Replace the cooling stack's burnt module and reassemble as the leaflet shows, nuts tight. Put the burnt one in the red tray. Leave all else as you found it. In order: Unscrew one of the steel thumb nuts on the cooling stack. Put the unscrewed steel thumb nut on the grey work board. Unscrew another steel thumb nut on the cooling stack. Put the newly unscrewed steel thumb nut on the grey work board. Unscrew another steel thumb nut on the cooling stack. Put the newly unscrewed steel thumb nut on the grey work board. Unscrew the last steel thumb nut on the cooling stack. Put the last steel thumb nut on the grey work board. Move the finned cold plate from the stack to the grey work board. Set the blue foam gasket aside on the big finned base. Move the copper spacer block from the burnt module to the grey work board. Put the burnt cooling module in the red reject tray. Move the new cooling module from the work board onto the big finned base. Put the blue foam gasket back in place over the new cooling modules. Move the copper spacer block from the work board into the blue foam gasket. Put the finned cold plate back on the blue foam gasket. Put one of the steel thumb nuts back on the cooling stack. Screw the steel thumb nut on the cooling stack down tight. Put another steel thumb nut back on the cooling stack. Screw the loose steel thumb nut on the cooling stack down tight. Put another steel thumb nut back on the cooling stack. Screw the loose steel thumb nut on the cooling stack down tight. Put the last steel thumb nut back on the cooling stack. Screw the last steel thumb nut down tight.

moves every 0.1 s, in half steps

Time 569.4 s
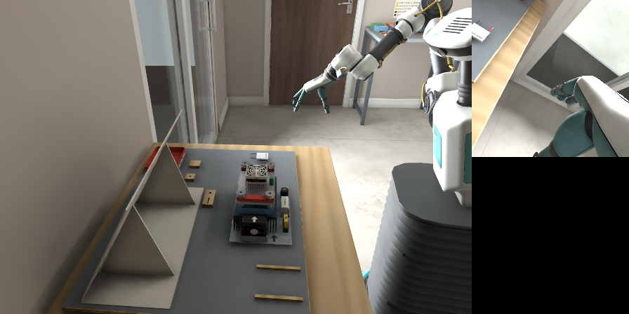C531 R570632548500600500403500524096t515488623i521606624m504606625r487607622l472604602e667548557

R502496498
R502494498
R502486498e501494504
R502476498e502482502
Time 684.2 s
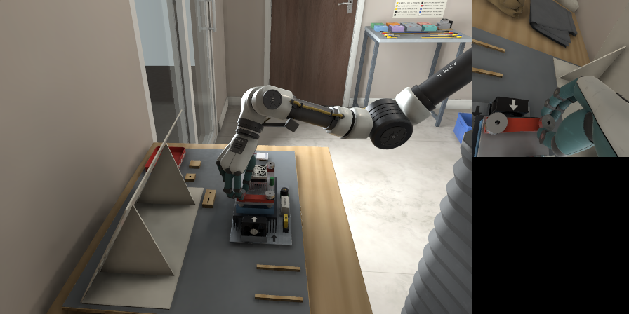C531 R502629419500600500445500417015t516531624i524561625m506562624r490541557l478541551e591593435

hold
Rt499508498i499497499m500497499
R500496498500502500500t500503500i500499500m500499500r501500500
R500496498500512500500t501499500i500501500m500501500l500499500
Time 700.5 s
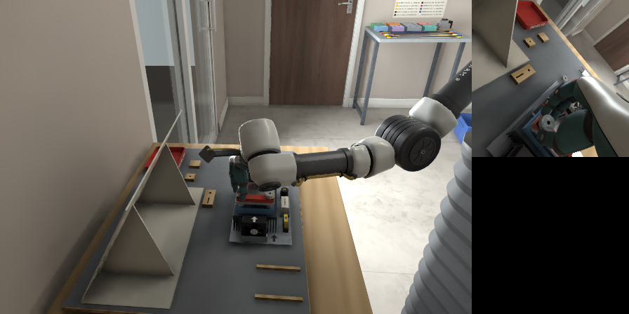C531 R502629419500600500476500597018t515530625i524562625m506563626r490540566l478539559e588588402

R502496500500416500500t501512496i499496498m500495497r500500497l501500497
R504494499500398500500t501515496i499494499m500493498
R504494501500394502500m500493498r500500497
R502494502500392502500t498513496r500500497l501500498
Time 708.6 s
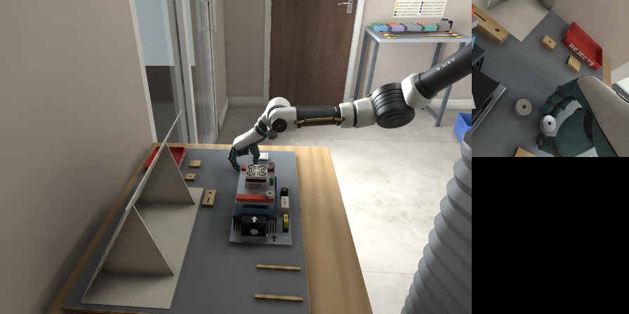C531 R506656487500600500400500510031t515523624i523568625m506569625r490541560l478540555e605593461

Rt500501500m501499500r500498504
R502492500i501501500l500499504
R502474500l500500502
R502450498r500500502
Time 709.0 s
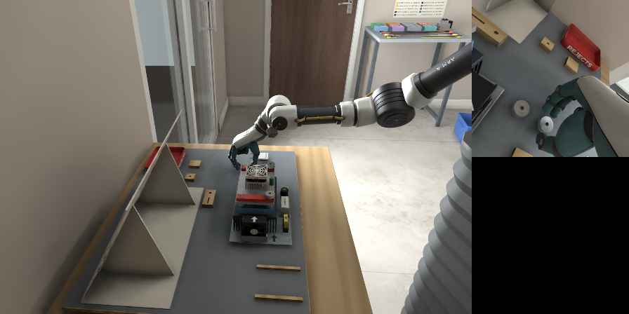C531 R506653487500600500400500510029t515524624i524569625m507569625r490539564l478539559e606593462

R503422493r500501501
R504404487r500501501
R500390480r500501501
R500392469
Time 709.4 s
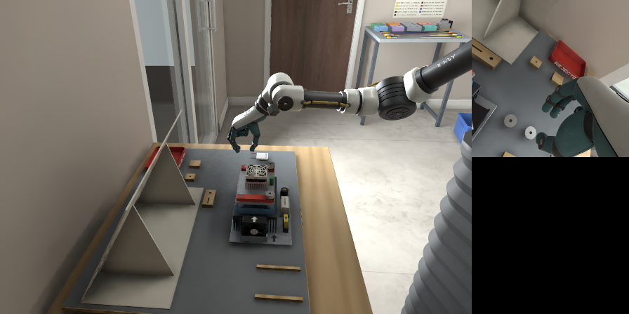C531 R506633485500600500400500510029t515525624i524569625m507568625r490540566l478539559e609591468

R500404447
R501422424
R503444402
R505464393
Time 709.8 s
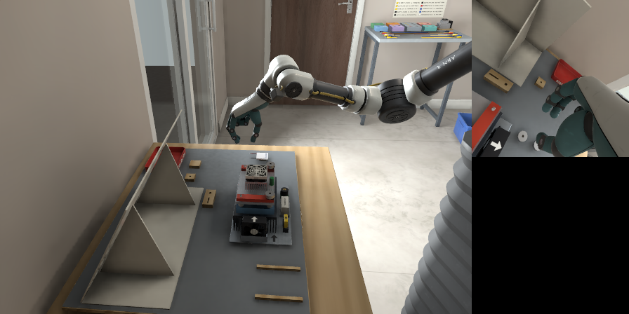C531 R506619468500600500400500510029t515525624i524569625m507568625r490540566l478539559e608592466

R512478389
R519484390
R527490391
R533494391
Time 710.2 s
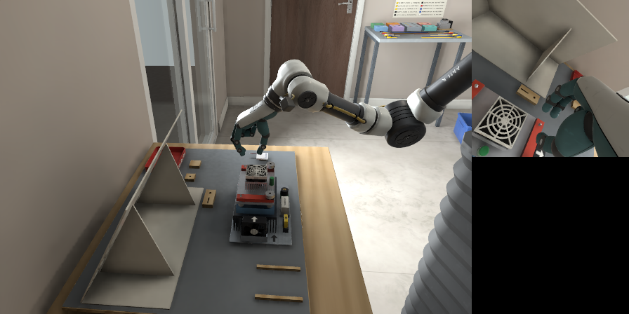C531 R510617445500600500401500510029t515525624i524569625m507568625r490540566l478539559e607600449

R536498395
R536500393
R535502399
R532504408
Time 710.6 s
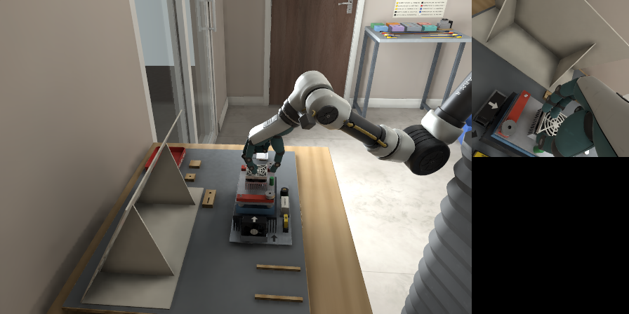C531 R517617424500600500401500510029t515525624i524569625m507568625r490540566l478539559e611607426

R525514432
R514522460
R507518484
hold
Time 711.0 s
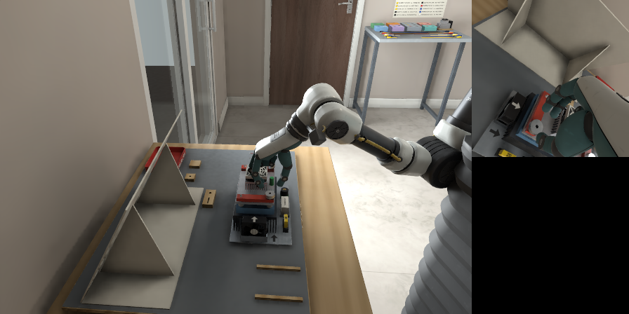C531 R520621417500600500400500510029t515525624i524569625m507568625r490540566l478539559e615608415

hold
hold
R502516498
R502534498
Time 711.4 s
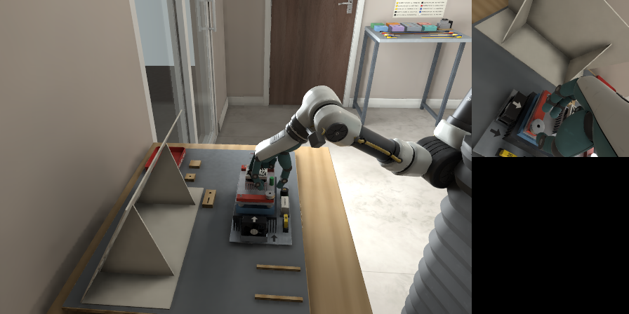C531 R520624417500600500400500510029t515525624i524569625m507568625r490540566l478539559e615608415

R502538498
R502526498
R502512498
R502502498
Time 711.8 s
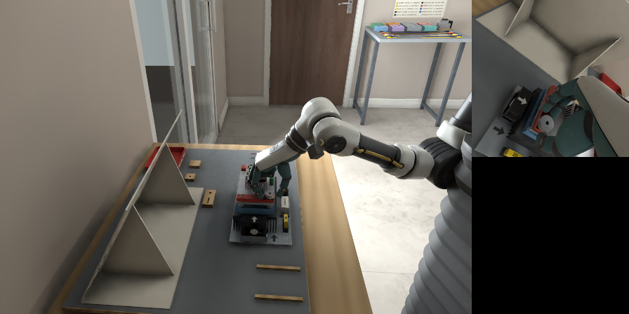C531 R520629417500600500400500510029t515525624i524569625m507568625r490540566l478539559e618609415

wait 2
R502498500t500510500i500495500m500495500
R502498500500498500500
Rt500504500i500495500m500495500
R502496498500496500500t500498500i499494500m500495500
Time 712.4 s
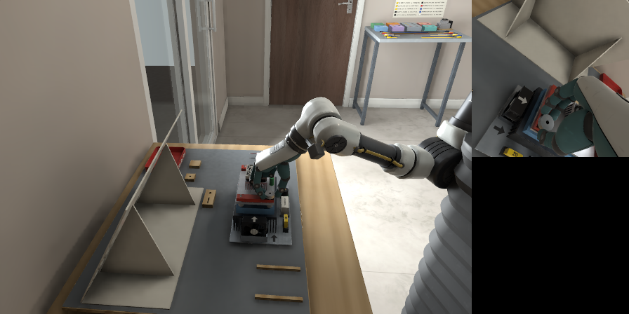C531 R520629417500600500400500509019t515530625i524564625m507564626r490540566l478539559e618609416

R500496498500494500500t501504499i499498500m499498500
R500498498500488500500t501510497i499497498m499497498r500500498l501500499
R502498500500458500500t501513497i499497498m499497498r500500497l501500497
R502496500500422500500i500496499m500496498
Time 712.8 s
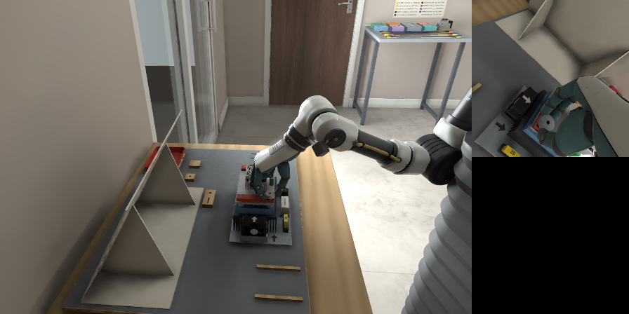C531 R520629417500600500401501487016t516531624i523563625m506562625r490540564l479539557e618609420

R500496500498402500500t500512497i500495499r500500497
R500496498498398500500t500512496i499493498m500495498r500500497l500500498
R500496498498398500500t499514496i499492498m500495498l500500498
R499496496498398500500r500500497l500501498
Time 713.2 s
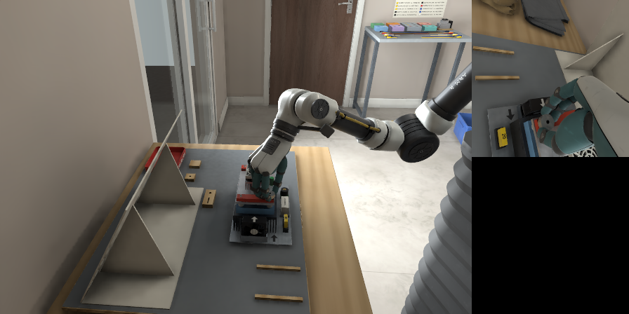C531 R520629417501600501427501431015t516532624i524563625m506561625r490540561l479540555e611605438

R501496496498398500500l501501498
R501496496498404500500r500501497l500501498
R502496498498438500500
Ri498494498r500501498l500501498
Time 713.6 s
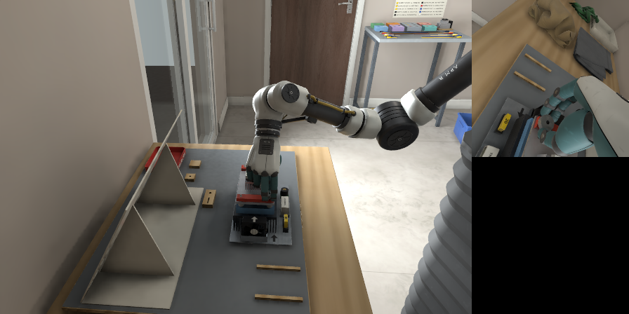C531 R520629417500600500481500402015t515531624i524562625m506561625r490541558l479541553e598597441

hold
R502496498
Rt500511497i499495498m500497499r500501499
R501496496500502500500t500504499i500498499m500499499r500501500
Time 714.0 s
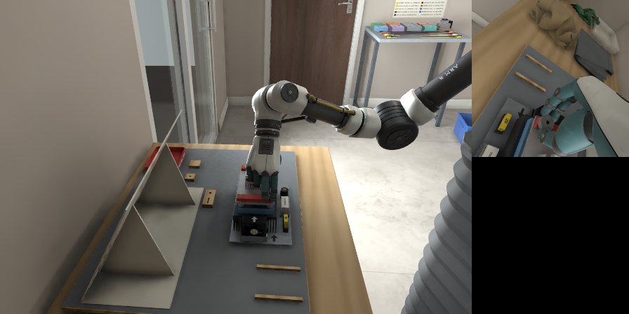C531 R520629417500600500483500402016t515531624i523562625m506561625r490542557l479542551e598597441

R502496498500510500500t500499500i500501500m500501500r500500501
R502496498500542500500t500497500i500503500m500503500r500499501l500500501
R502496498500574500500m500503500
R504496497500592500500m500502500
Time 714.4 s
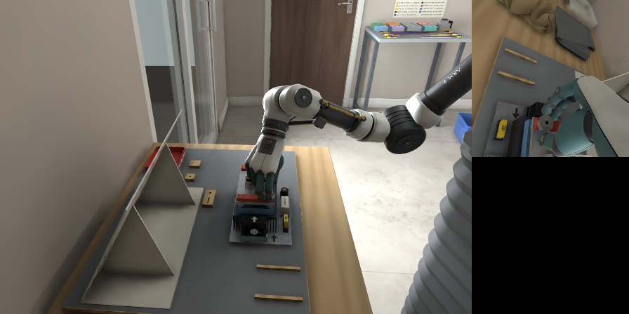C531 R520629417501600500449500414022t515528625i523565625m506564625r490541558l478542552e604601442

R504496497500596500500
R504498497500598502500t500499500r500500502l500499501
R502498498502598502500m500501500l500498503
R502498498502596500500r499501504l500500503
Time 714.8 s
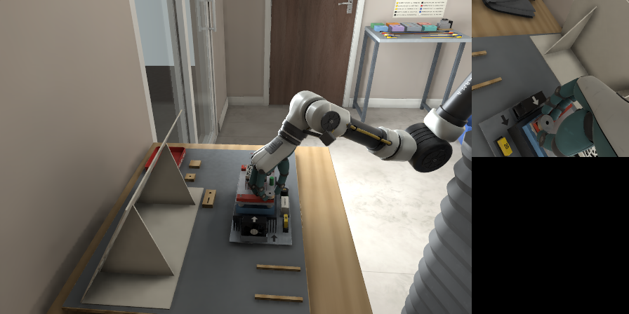C531 R520629417500600499409500459023t515527624i523565625m506565625r491541559l478540553e615608431

R502498498502598500500m500501501r500500504l500500503
R502498498502596500500r500500504l500500503
R502498498502596500500r500500502
R500496498504596499500r500500502
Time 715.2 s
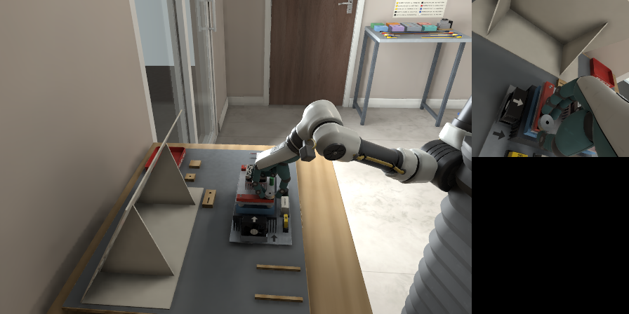C531 R520629417500600499407500536023t515527624i523565625m506566626r490541564l478540557e618609412

R502496498504590499500r500500502l500500501
R501496496502558500500
R502498498502524500500r500499501l501500501
Rr500499501
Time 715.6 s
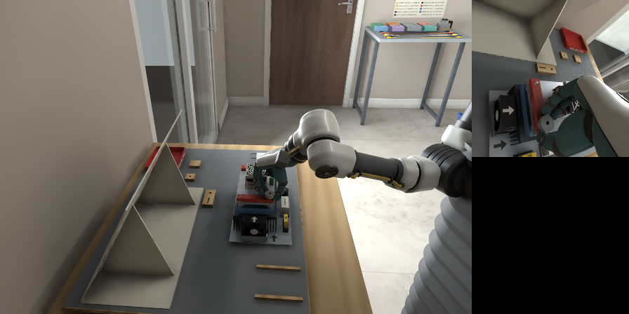C531 R520629417500600500425500566023t515527624i523565625m506566626r490540566l478540558e615606403

hold
Rt500506500i500496500m500494500l500499501
R502496498500496500500
Ri500496500
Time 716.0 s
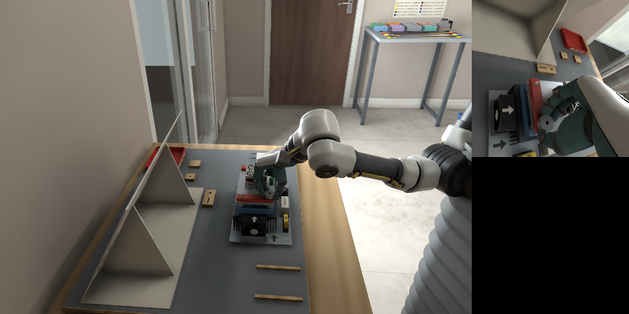C531 R520629417500600500424500565018t515530625i524563625m506562626r490540566l479539559e615606403

R502498498500496500500t501503499i500500499m500498499
R502498498500488500500t501508497i500498499m500496497r500501499l500500499
R502498498500450498500t502514496i499496499m500494497r500500497l501500497
R502498498500410500500t501515496i499494499m500493497
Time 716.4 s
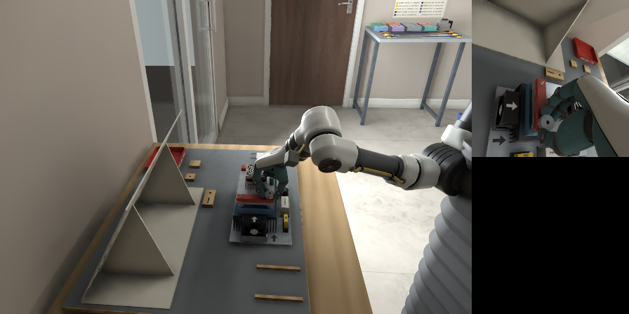C531 R520629417501600500411501545015t515531624i524562625m506562625r490540564l479539558e616607406

R502496500500392502500t501514496r500500497
R502496500498390500500r500500497l501501498
R500496498498390500500t500513496l501501498
R500496498498390500500r500500497l500500498
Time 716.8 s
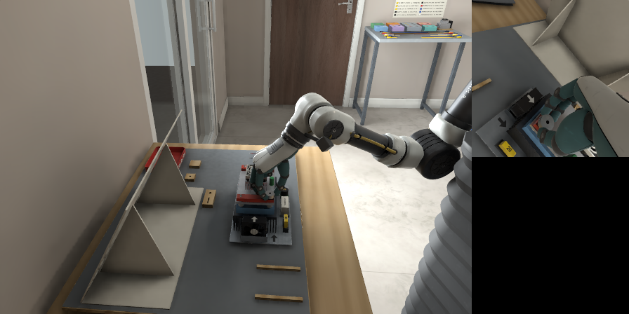C531 R520629417500600500405501468015t516532624i524562625m506562625r491540561l480540555e617609425

R499496496498388500500r500500497l500500498
R502496498498384500500
R502496498498384500500r500501497l500501498
R502496498498388498500
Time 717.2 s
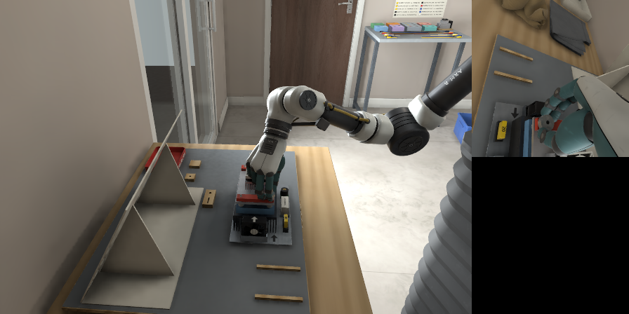C531 R520629417500600501460501409015t515532624i524562625m506562625r491540558l479540553e606602441

R501496496498420498500
R501496496498466500500r499501499l500501499
hold
hold
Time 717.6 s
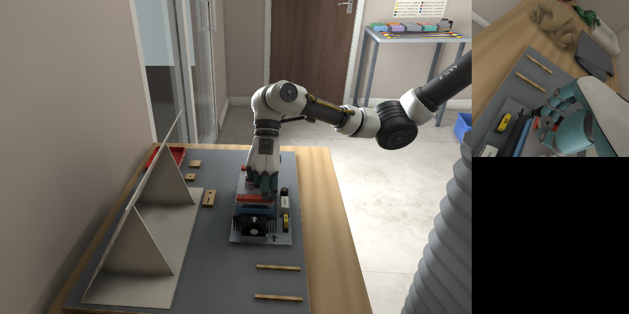C531 R520629417500600500484500401015t516531624i524561625m506561625r490541557l478541551e598597441

R502496498500504500500t499512497i499496499m500495498r500501499
R502496498500512500500t500505498i500499499m500498499
R502498498502544500500t500499500i500501500m500501500r500499500
R502498498502576500500t500497500i500503500m500503500r500499501
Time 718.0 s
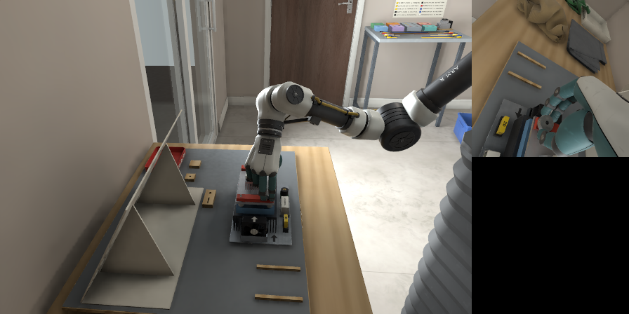C531 R519629417501600500464500407018t515529624i524562625m506562625r490541556l478541551e600599441

R504496497500594500500i500503500m500503500
R504496499500596500500m500503500
R502498498500598502500t501499500
R502498498502598502500m500502500r500500502l500499501
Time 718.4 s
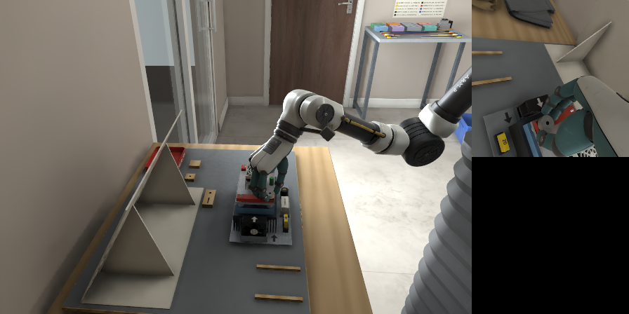C531 R520629417500600499413500450022t515527624i524565625m506565625r490541557l478541551e613606435

R502498498502600500500r500499504l500499503
R502496500502600500500t499500500i500501500l500499503
R502496500502598500500r500500506l501498504
R502498498504598499500l501499505
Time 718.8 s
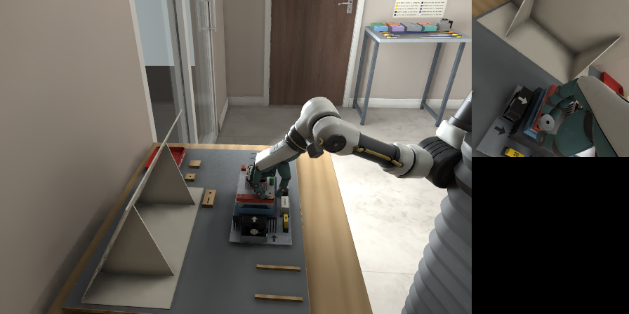C531 R520629417501600498402501519024t515527624i524566625m506566625r490540563l479539556e618609416

R500498498504598499500
R500496498504592499500r500500502
R502494498502560502500l500500501
R502496498502522502500l500500501
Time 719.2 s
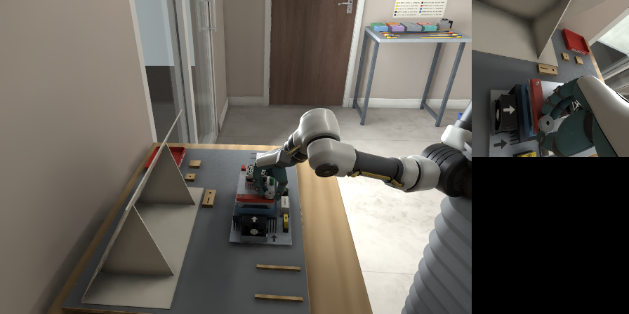C531 R520629417500600499424500565024t515527624i524566625m506566625r490540565l479539559e615606404

hold
hold
R502496500502498500500t500506500i500497500m500495500
R502496498502496500500
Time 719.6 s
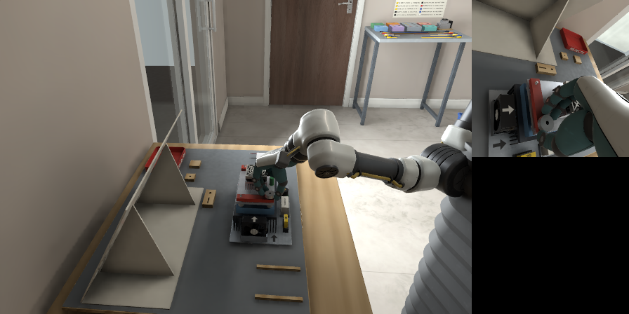C531 R520629417500600500424500564020t515529625i524565625m506564625r490540566l479539559e615606403

R502496498500496500500i500497501
R502498500500488500500t500500499i500497500m500497500
R502498500500452500500t501503499i500501500m500499499
R502498500500412500500t501509498i499499499m500497499l500500499
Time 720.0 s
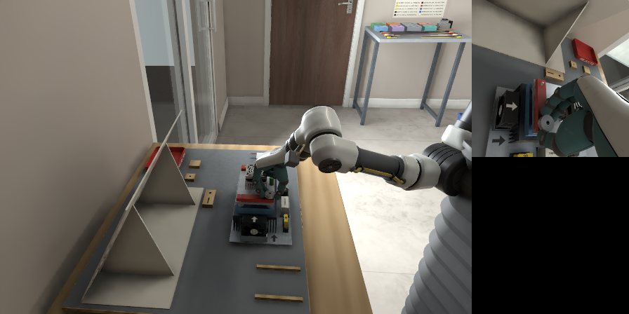C531 R520629417501600500410500544018t515530624i524563625m506562625r490540566l479539559e616607406

R502496500498392500500t501515497i499496499m500495498r500500497l500500497
R502496500498390500500t501516495i499494498m500494497l501500497
R500496498498388500500t500515495i499493498r500500497
R500496498498390500500m500493497r500500497l501501498
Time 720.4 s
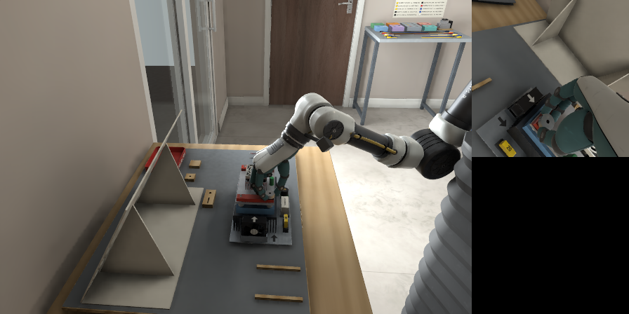C531 R520629417501600501406501467015t516532624i524563625m506561625r490540563l479539556e617609425

R499496496498388500500t499514496l500500498
R501496496498386500500r500500497l500500498
R501494496498386500500m500494498r500500497l500500498
R502494498498390498500
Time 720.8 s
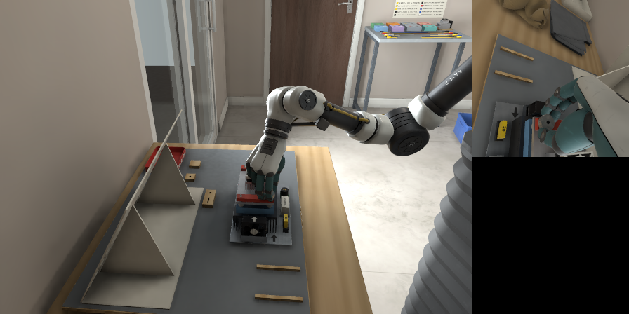C531 R520629417500600501459501409015t515532624i523562625m506561625r490540559l479540554e605602441

R502494498498422498500r500501497l500501498
R502494498498466500500
hold
Rt499515495r499501499l500501499
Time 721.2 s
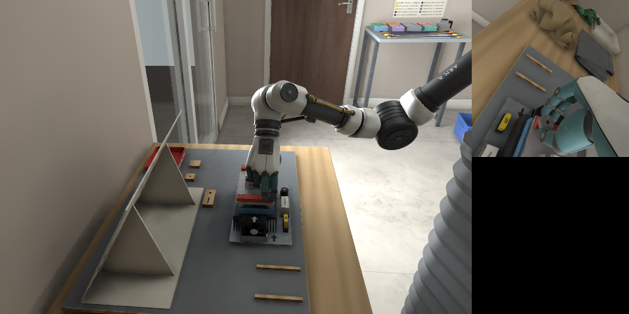C531 R520629417500600500483500401015t515532625i523562625m506561625r491541557l479541552e598597441

Rt499513496i499495499m500495498
Rt500505498i500498499m500498499r500501500
R502496498500506500500t500499500i500501500m500501500r501499500l500499501
R502496498500534500500t500497500i500503500m500503500
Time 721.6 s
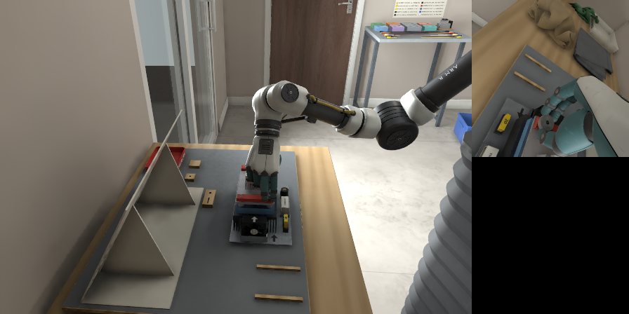C531 R520629417500600500481500402017t515530624i524563625m506561625r490542557l478541552e598597441

R504496497500570500500t500497500i500504500m500504500
R504496497500592500500
R504498497500598500500i500499500m500501500
R502498498502598502500t500499500m500501500r500500501l501500501
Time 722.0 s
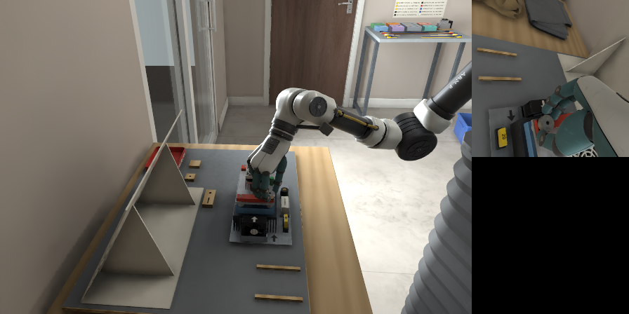C531 R520629417501600499425500434023t515528624i524566625m506565625r491541557l478540552e610604439

R502498498502596502500i500499500r499500504l501499504
R502498498502598500500r499499504
R502498498502596500500i500501500r499500506l500499502
R502498498502598500500t500501500r500500504l500500502
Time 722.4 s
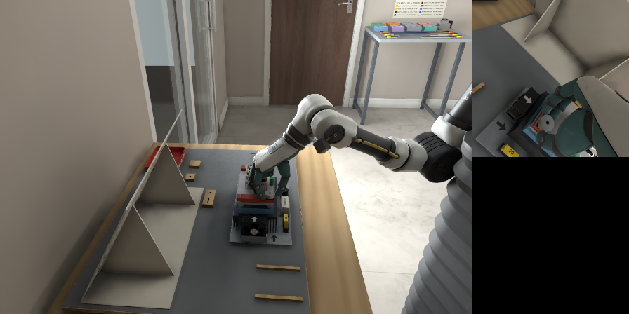C531 R520629417500600499400500498023t515527625i524565625m506566625r490540562l479539556e617609422

R502498498502598500500r500501503
R502496498504598499500r500500502
R502498498504594499500r500500502l500500502
R500496498504566499500
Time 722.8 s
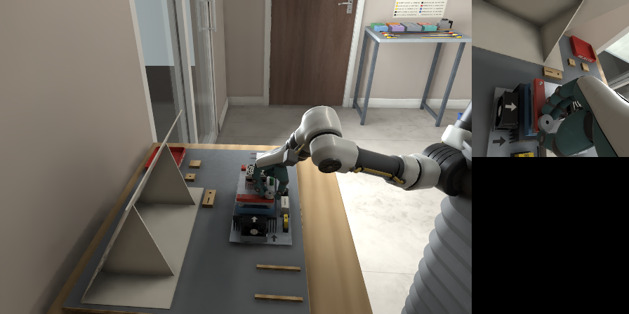C531 R520629417500600499417501555023t515528624i524565625m506566625r490540565l478539558e616607405

hold
R502498498502506500500l501500501
hold
hold
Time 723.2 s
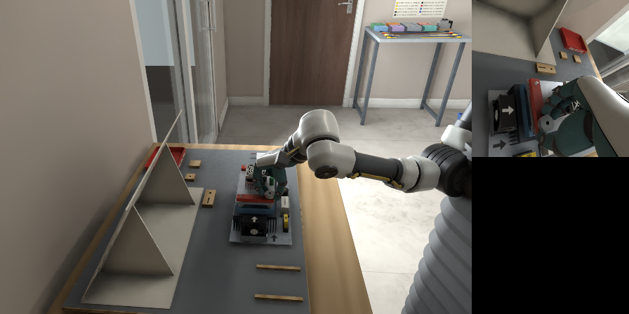C531 R520629417500600500424500565023t515528625i524565625m506566625r490540566l479539559e614606403

hold
R502496498
Rt500505500i500496500m500495500
R502496500500498500500
R502496500500496500500t500505500
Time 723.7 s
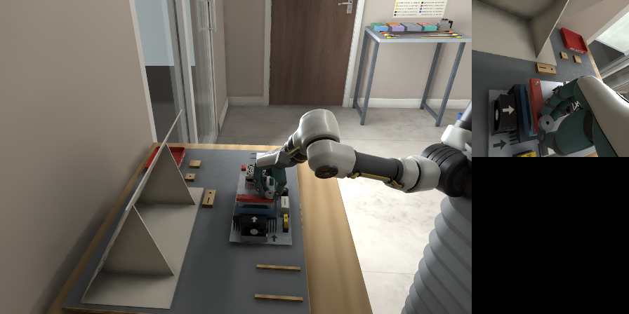C531 R520629417500600500424500565018t515530625i524563625m506563625r490540566l479539559e614606403

R502498500500494500500t500503499i500501500m500499500
R502498500500478500500t501509497i500498499m500497498r500500499l500500499
R502498500500438500500t501514496i499496499m500495498r500500497l500500497
R502498500498404500500t501516495i499494498m500494497
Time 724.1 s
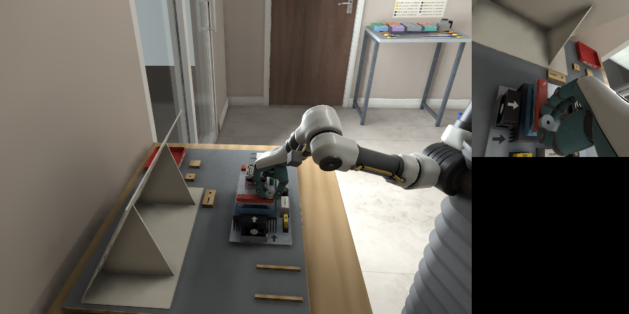C531 R520629417501600500408501539016t516531624i524562625m506562625r490540564l479539558e616607406

R502496500498390500500t500515496r500500497
R500496500500388502500r500500497l501501498
R500496500500388502500t499514496m500494498l501501498
R500496498498388500500r500500497l501501498
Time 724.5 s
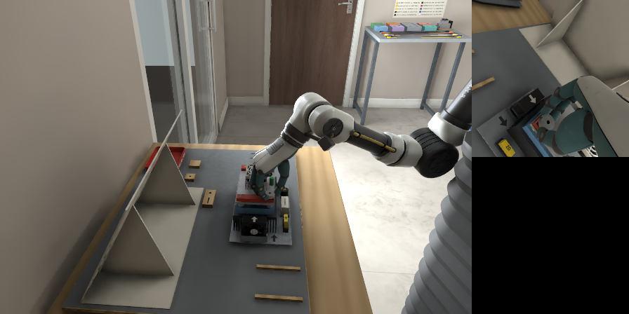C531 R520629417500600501407501462015t517532624i524562625m506562625r490540561l479540555e616609426

R500496498498386500500r500500497l500500498
R500496498498384500500
R500496498498384498500t498514496r500501497l500500498
R500496498498394498500
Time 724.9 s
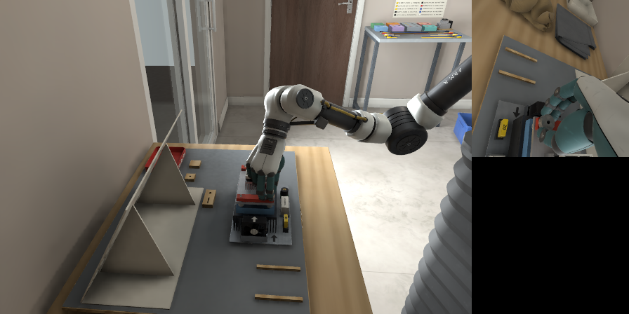C531 R520629417501600501464501407015t516532624i524562625m506562625r490541558l479540553e604601441

R500496498496434501500
R502496498496474501500r499501499l500501499
hold
R502496498
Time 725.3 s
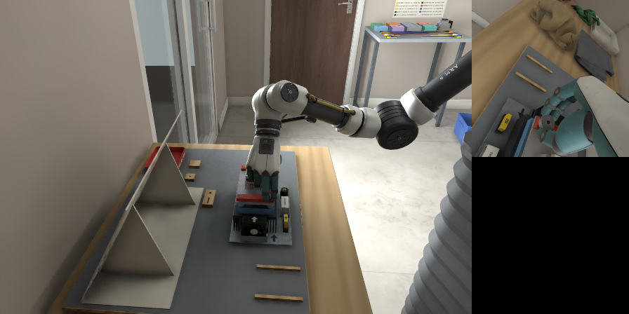C531 R520629417500600500483500401015t516532624i524562625m506562625r490542557l478541552e598597441

Rt499510497i500497499m500495498
R499496496500502500500t500503500i500499500m500499500
R501496496502512500500t500499500i500501500m500501500
R502496498502546500500t500497500i500503500m500503500
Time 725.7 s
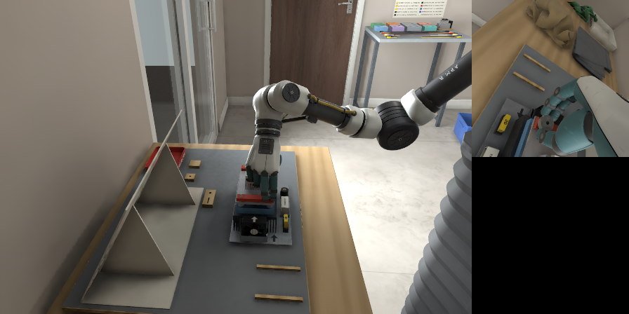C531 R520629417501600500476500403018t516530625i524562625m506563625r490542557l478541551e598597441

R502498498500578500500i500503500
R504498499500594500500
R504496497500596502500
R502496498500596502500t500499500i500499500r500500502l500499502
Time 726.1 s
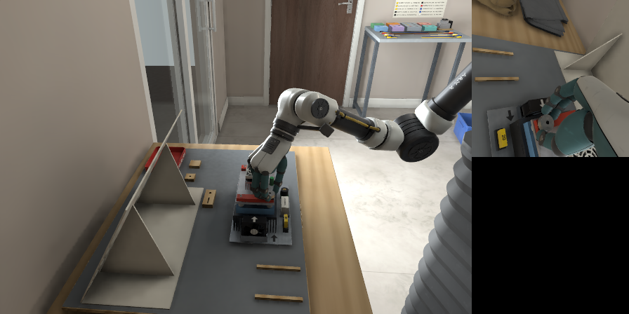C531 R520629417500600499421500438022t516528625i524565625m506565625r490542557l478541551e611605438

R502498498502596500500i500500501r500500504l501498503
R502498498502598500500l501498503
R502498498502598500500i500501500m500501500r500500502l501498503
R502498498504596499500r500500502l501499503
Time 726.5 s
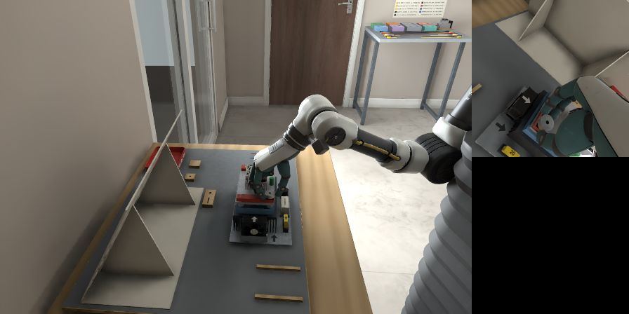C531 R520629417500600499400500503023t516527625i524565625m506566625r490541561l479539555e618609421

R502498498504598499500i500501500r500500502l500500502
R501498496502596500500t499500500r500500502l500500502
R501496496502586500500r500500502l500500502
R502496498504554499500r500500502
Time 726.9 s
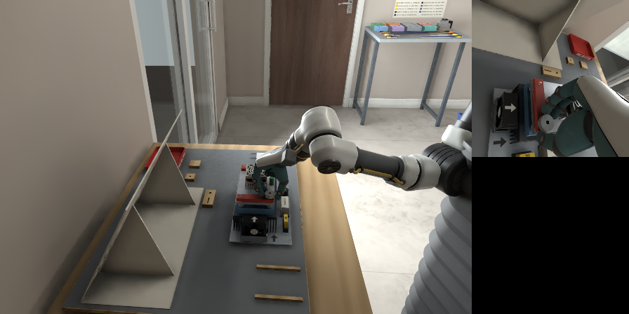C531 R520629417500600499422501562024t515527625i524566626m506566625r490541563l479538558e616607405

R502496498504522499500r500500502
R502498500l500501501
Rr500499501
Rr500499501
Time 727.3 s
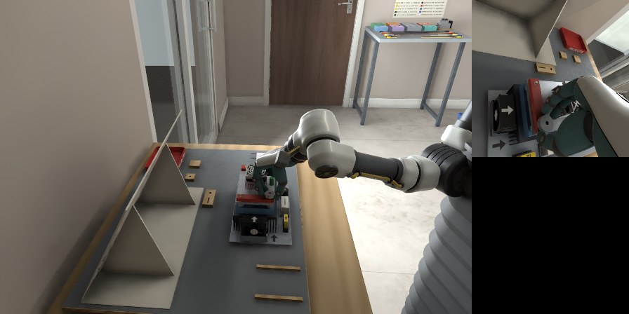C531 R520629417500600500424500565024t515527625i524566626m506566625r490541565l478539559e615606403

Rt500502500i500498500m500499500r500499501
R501498496500498500500t500506500i500494500m500495500
R502498498500496500500
R502498498500496500500t500501500m500495500
R502498500500496500500t501505498i499498499m500499499
